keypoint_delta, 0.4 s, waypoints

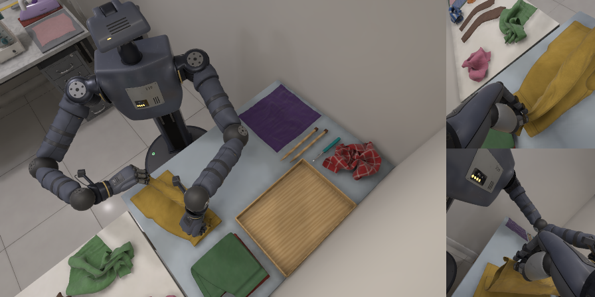R -373 896 382, 38 88 30, 69 -48 54, 0, tips 14 38 124, 22 51 126, 2 50 125, -12 47 122, -28 48 109. L -160 942 227, 28 93 25, 69 -38 62, 0, tips 15 -35 125, 21 -49 125, 3 -50 125, -12 -47 122, -28 -49 110. Base. Camera 1835, -7 88 48, 100 8 0

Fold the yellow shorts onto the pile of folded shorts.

R555469545485507489486510490t506536481i496477489m502490494r500500500l500500500 L534480529489506492489504492t505461480i498521490m501509495r500500500l500500500 B500500500
